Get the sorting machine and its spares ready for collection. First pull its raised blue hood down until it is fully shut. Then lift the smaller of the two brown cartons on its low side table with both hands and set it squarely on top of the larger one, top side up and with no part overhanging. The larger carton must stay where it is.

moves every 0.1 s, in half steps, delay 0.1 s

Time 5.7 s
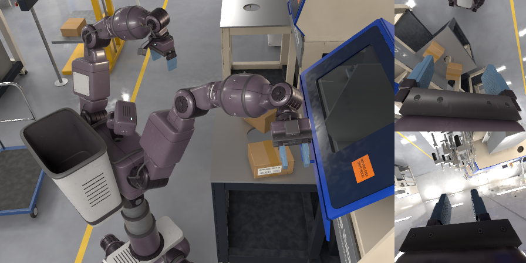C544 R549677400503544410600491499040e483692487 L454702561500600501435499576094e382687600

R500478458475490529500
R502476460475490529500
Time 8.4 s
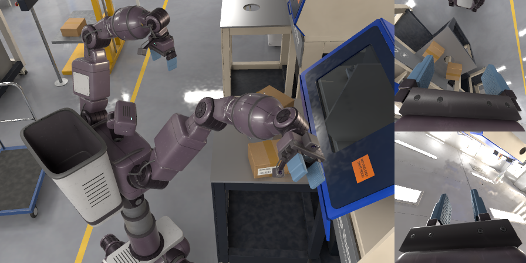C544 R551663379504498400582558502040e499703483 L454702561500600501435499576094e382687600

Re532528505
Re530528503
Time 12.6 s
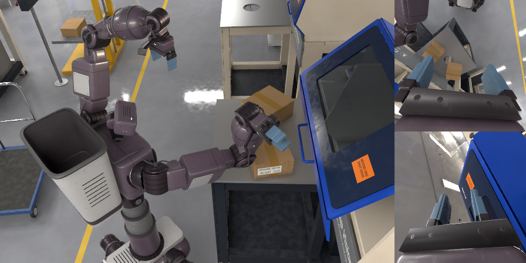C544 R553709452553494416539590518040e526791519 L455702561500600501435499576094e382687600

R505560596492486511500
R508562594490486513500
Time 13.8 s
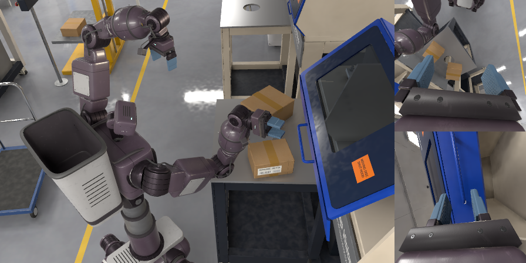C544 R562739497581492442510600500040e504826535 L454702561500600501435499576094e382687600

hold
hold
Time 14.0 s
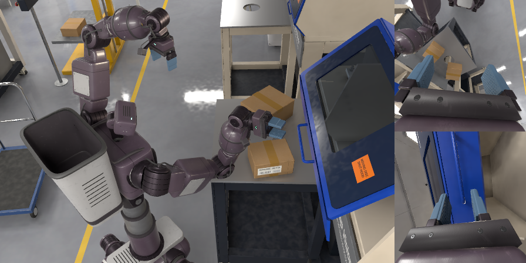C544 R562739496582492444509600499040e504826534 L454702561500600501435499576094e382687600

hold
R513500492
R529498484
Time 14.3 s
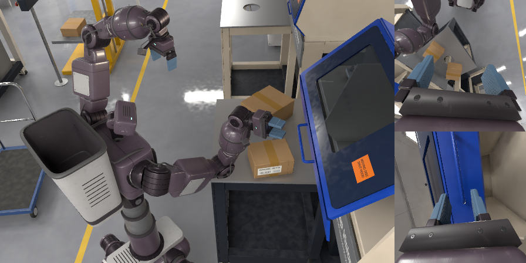C544 R562739496582492444509600499040e505826534 L454702561500600501435499576094e382687600

R549496469500502500500
R560494463
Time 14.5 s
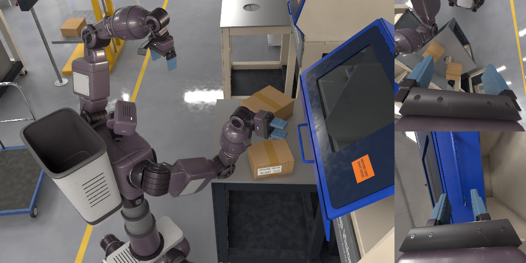C544 R565739495582492444509600499040e506825533 L454702562500600501435499576094e382687600

R556496466
R540496476
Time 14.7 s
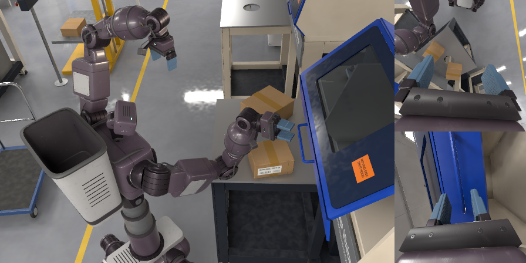C544 R571738491582492443509600499040e509824530 L454702561500600501435499576094e382687600

R523498483
R514498490
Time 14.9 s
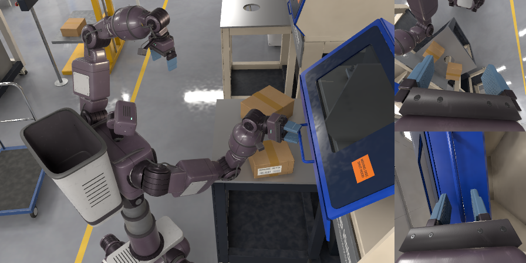C544 R576738488582492443509600499040e511823528 L455702561500600501435499576094e382687600

hold
hold
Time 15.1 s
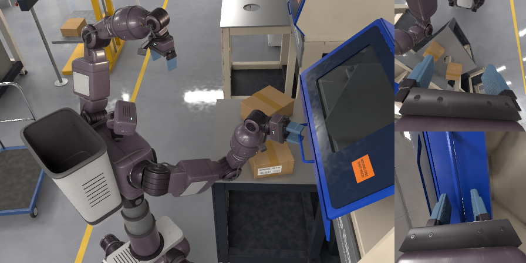C544 R577738487582492443509600499040e512822527 L454702561500600501435499576094e382687600

hold
hold
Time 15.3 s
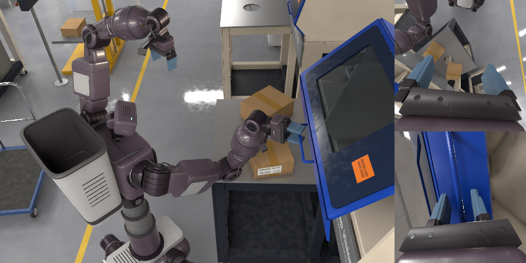C544 R577738487582492443509600499040e512822527 L454702561500600501435499576094e382687600

R500500500500500500460
hold
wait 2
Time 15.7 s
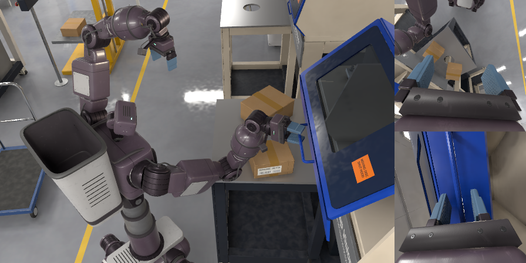C544 R577738487582492443509600499040e512822527 L454702561500600501435499576094e382687600

hold
hold
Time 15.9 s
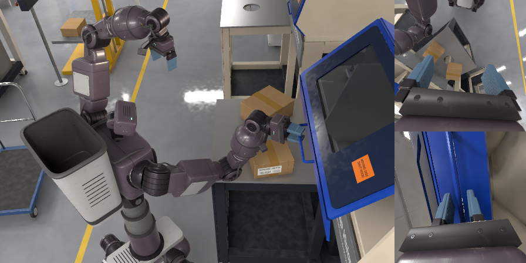C544 R577738487582492443509600499020e512822527 L454702561500600501435499576094e382687600

hold
hold
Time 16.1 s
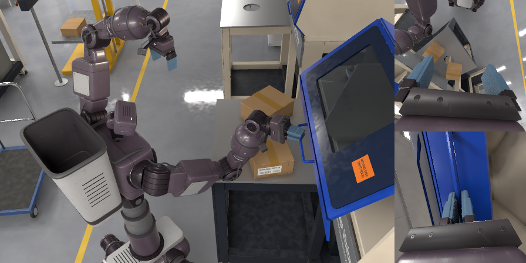C544 R577738487582492443509600499010e512822527 L454702561500600501435499576094e382687600

R502508500
R504524501500500498500
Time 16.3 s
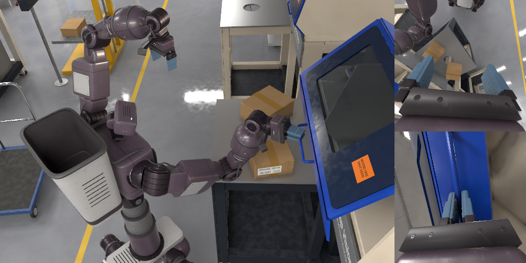C544 R577738487582492443509600499010e512822527 L454702561500600501435499576094e382687600

R510548500501500496500
R516570500501500496500
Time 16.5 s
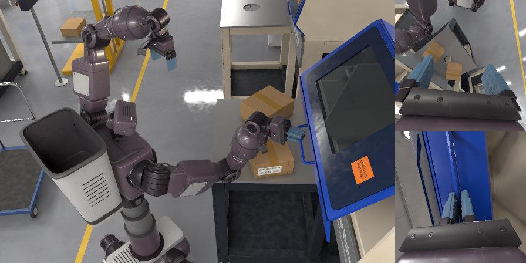C544 R578742487582490443511599499010e511826526 L454702561500600501435499576094e382687600

R522586499501500496500
R528598500499500494500
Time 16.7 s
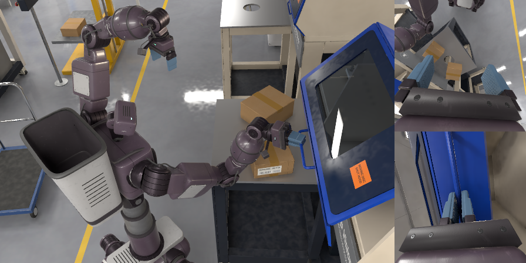C544 R579747487581489443513599499010e509829525 L454702561500600501435499576094e382687600

R535604499499500492500
R538606500499500492500
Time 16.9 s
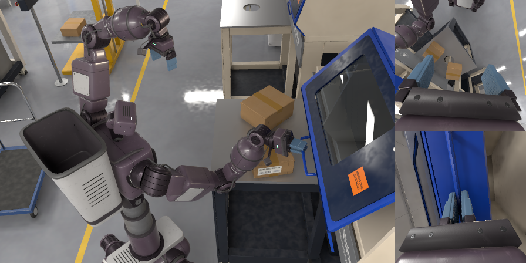C544 R583759486581485443517598499010e503841520 L454702561500600501435499576094e382687600

R543604498499500494500
R547604499499498494500
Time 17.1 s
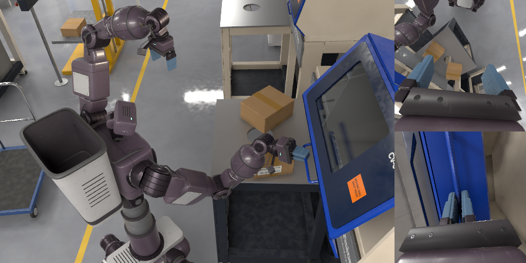C544 R586766486580483443520598498010e501844519 L454702561500600501435499576094e382687600

R551604500499498492500
R553602498499498492500
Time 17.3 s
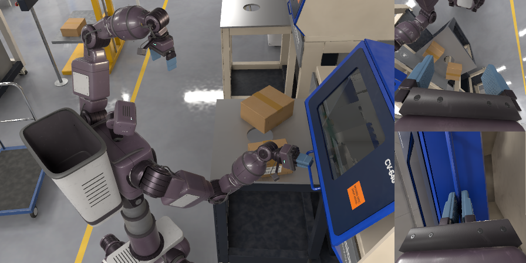C544 R590776486580480443523597498010e497849516 L454702561500600501435499576094e382687600

R557600499499500494500
R559596499499500494500
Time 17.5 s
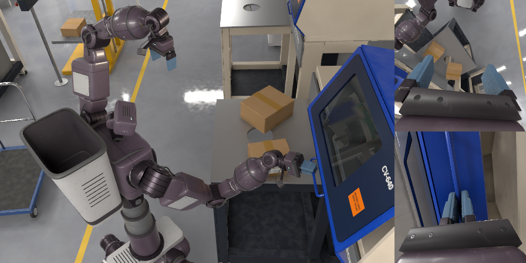C544 R595785485579477443527596498010e494852513 L454702561500600501435499576094e382687600

R559588499499498494500
R555578500499498494500
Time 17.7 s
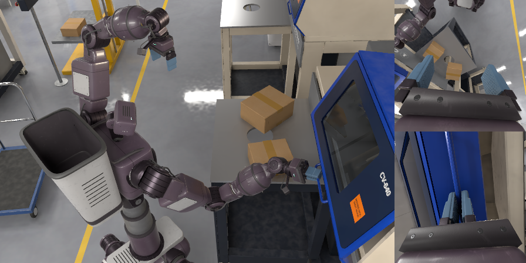C544 R601794485578474443530595498010e494854510 L454702561500600501435499576094e382687600

R546564501501498496500
R538552502500498498500
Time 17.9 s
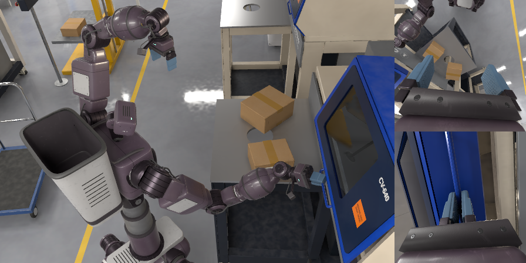C544 R606801484577472443533595497010e494855506 L454702561500600501435499576094e382687600

R526536502500498500500
hold
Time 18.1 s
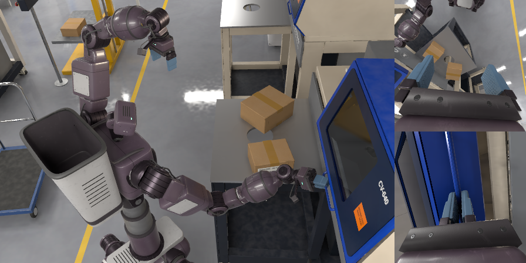C544 R609805484577471443534594497010e496855504 L454702561500600501435499576094e382687600

hold
R501508504
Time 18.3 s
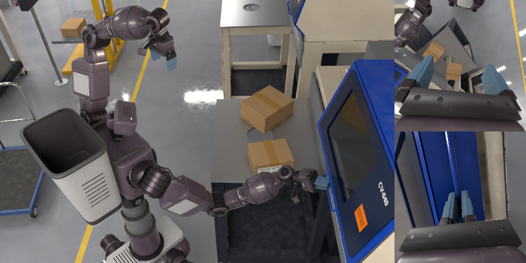C544 R610806484577471443534594497010e496855502 L454702561500600501435499576094e382687600

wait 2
R506512503
R508514503
R510518503
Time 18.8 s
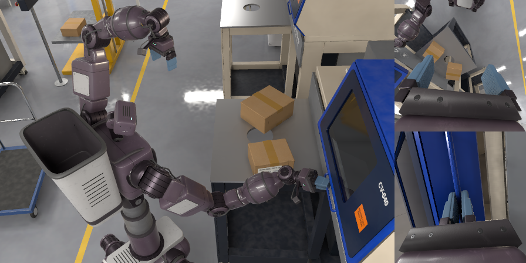C544 R610806484577471443534594497010e496855502 L454702561500600501435499576094e382687600

R510518504500498502500
R512518504
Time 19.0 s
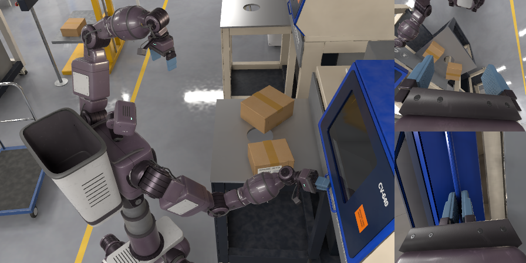C544 R611807484577471443534594497010e497855501 L454702561500600501435499576094e382687600

R510518504
R510516504500498502500
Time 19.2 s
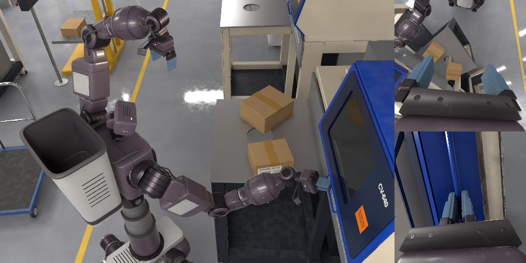C544 R612808484577470443534594497010e497855501 L454702561500600501435499576094e382687600

R510518504
R514522504
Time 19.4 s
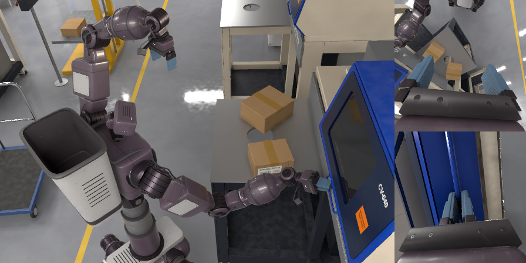C544 R612808484577470443534594497010e498854501 L454702561500600501435499576094e382687600

R518524503500498500500
R506504501500500502500
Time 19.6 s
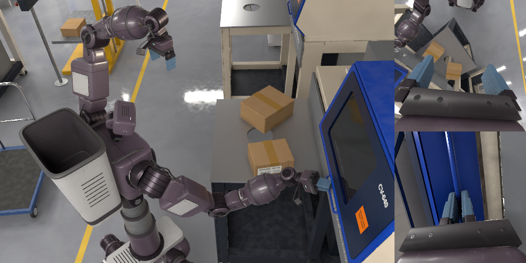C544 R612808484576470443535594497010e498854500 L453702561500600501435500576094e382687600

hold
hold
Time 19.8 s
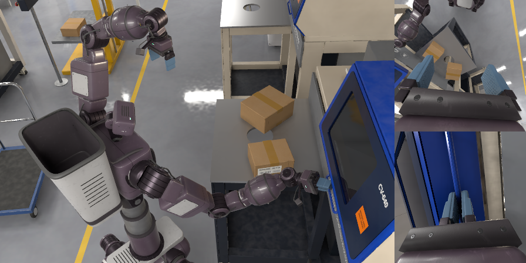C544 R612808484576470443535594497010e497855501 L454702561500600501435499576094e382687600

hold
hold
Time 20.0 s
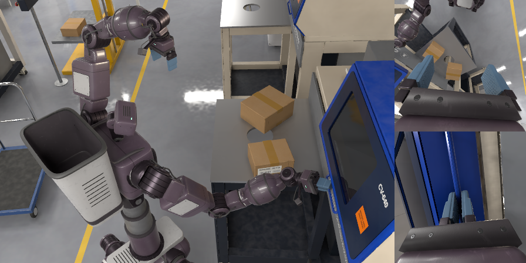C544 R612808484576470443535594497010e497855501 L454702562500600501435499576094e382687600

hold
R504502501500500500500
